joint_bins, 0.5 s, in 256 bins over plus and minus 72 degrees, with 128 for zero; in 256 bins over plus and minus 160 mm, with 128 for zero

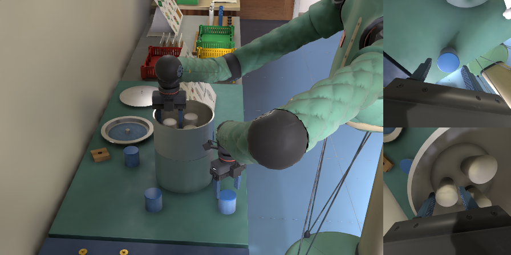R joints 52 16 -57 102 -125 113 154, 712 64 215, 0 0 -100, -100 -7 0, 57. L joints 92 53 -130 130 64 -61 -146, 514 234 82, 0 0 -100, -77 -64 0, 72. Torso joints 732. Base. Camera 550 1469 1058, 5 -85 -52, -100 -6 0

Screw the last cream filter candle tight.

141 134 112 128 140 116 31 133 128 128 128 128 128 128 128 168 128 128 128 128
